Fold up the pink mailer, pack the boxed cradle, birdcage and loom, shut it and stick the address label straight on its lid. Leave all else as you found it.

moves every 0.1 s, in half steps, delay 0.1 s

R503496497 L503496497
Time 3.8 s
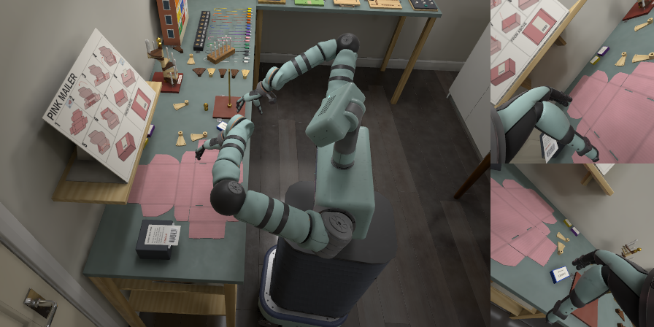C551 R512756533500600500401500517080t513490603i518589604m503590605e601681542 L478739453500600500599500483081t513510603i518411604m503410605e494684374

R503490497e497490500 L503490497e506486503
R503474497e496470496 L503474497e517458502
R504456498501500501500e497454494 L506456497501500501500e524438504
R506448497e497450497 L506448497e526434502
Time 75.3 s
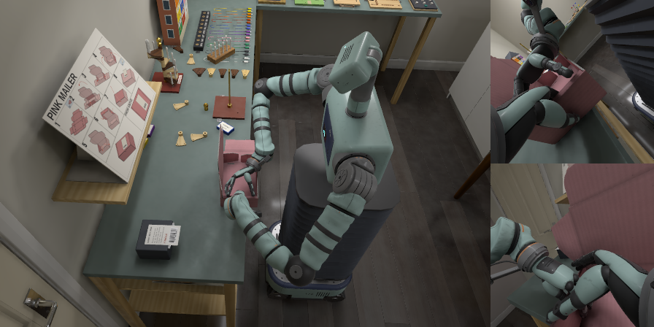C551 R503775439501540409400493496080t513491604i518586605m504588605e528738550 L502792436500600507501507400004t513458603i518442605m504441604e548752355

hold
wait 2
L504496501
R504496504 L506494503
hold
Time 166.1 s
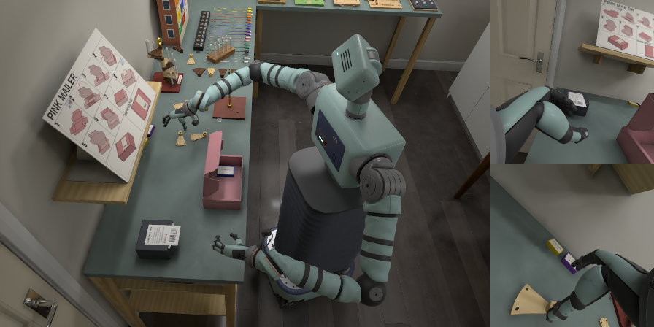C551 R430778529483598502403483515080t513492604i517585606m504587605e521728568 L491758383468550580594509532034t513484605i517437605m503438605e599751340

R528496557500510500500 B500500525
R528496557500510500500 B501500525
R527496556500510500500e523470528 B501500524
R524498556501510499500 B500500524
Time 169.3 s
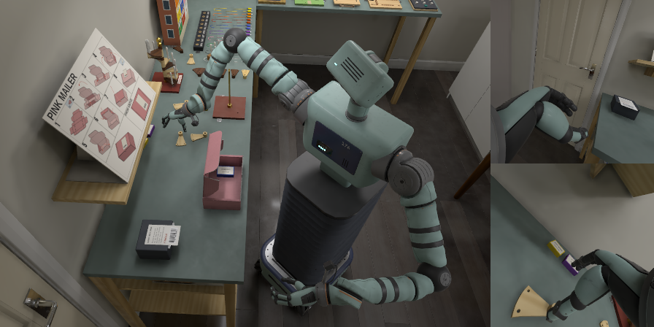C551 R429778528483598503403482514080t513492604i517585606m504587605e497678544 L531758346438550560573509568034t513484605i517437605m503438605e647751350

hold
hold
hold
R489498506t500505501i500498500m500495500
R469502512500502500500
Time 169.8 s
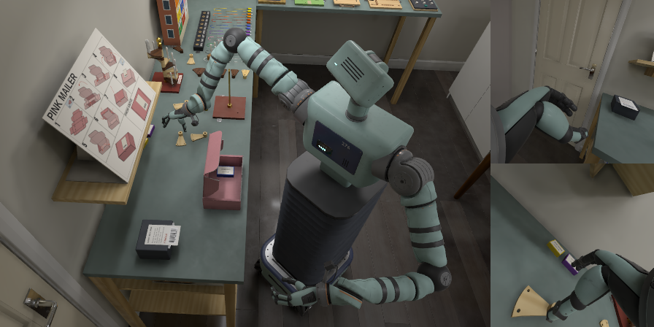C551 R429778528483599502403483515080t513492604i517585606m504587605e497678543 L532758346438550560573509568034t513484605i517437605m503438605e647751351

R442508520500504500500m500495500
R421510527501506501500
R413512533500508503500
R416514530499506501500
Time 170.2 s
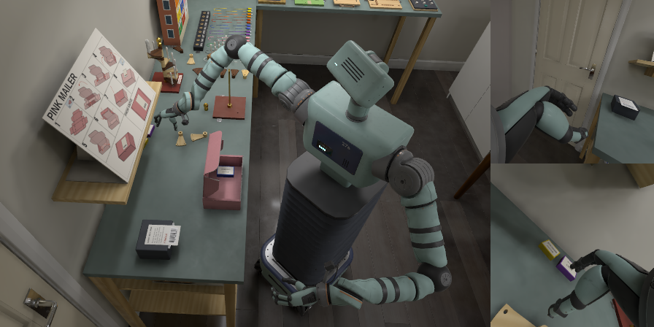C551 R415780534483599504403483518071t513497605i517580607m504582605e498698552 L532758346438550560573509568034t513484605i517437605m503438605e647751351

R438512518500504500500t500504501i500505499m500499500
R461504509t499500500i501506498m499500500
R482498505i501502499m499500500
Rt500498499i500500499m500501500
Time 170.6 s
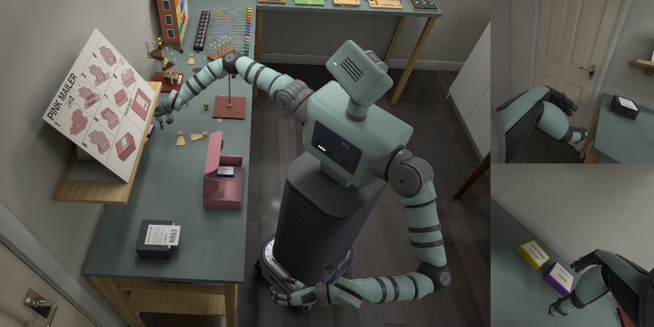C551 R402783538484599503404484521071t513498605i518583606m503581605e495709550 L531758346438550560573509568034t513484605i517437605m503438605e647751351

Ri500501499
R503496500m501500500
Ri500503498
Rt500502500i500507498
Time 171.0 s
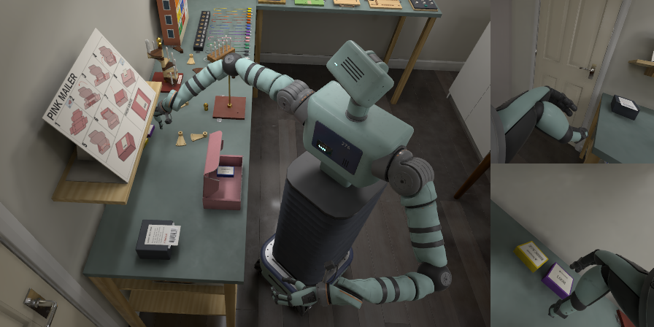C551 R402783538483599504404483521071t513497604i517579607m504582605e495709550 L532758346438550560573509568034t513484605i517437605m503438605e647751351

R501494499t500507501i500504499m500498500
Rt500499500i500503498m499500500
Rt500498500i500501499
Ri500502499m500501500
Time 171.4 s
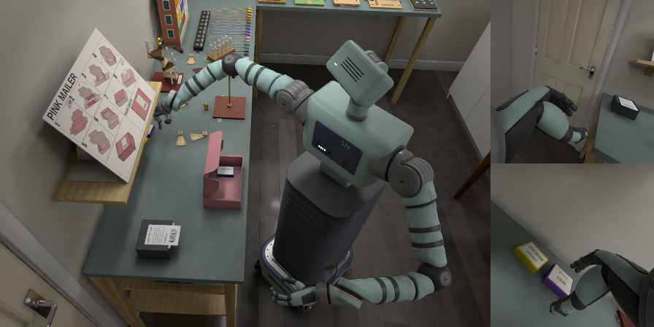C551 R402783537483599504404483521069t513498605i517580607m503581605e495709550 L531758346438550560573509568034t513484605i517437605m503438605e647751351

hold
hold
R493500502500498500500
R482506505500494500500t500504501i500505499m500499500
R470516508501492501500t500509501i500502500m500497500
